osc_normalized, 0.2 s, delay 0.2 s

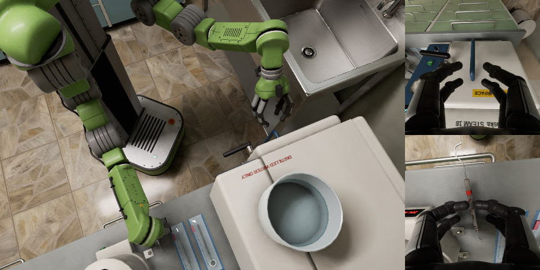R 408 -491 15, -4 -4 -100, 74 67 -5, 6, tips 18 -12 130, 18 10 131, -18 33 142, -18 -33 142. L 643 -31 286, 35 -40 -85, 75 67 -1, 37, tips 18 26 147, 18 -26 147, -18 -26 147, -18 26 147. Camera 553 -421 1093, -10 30 -95, 93 38 2

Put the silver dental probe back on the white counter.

[0.001, 0.000, -0.029, 0.000, 0.000, 0.000, 0.85, -0.005, -0.008, -0.002, 0.000, 0.000, 0.000, 0.000, -0.018, -0.023, 0.000, 0.009, -0.016, -0.001, 0.002, 0.000, 0.000, 0.000, 0.000, 0.41, 0.000, 0.000, 0.000, 0.000, 0.000, 0.000, 0.000, 0.000, 0.000, 0.000, 0.000, 0.000]
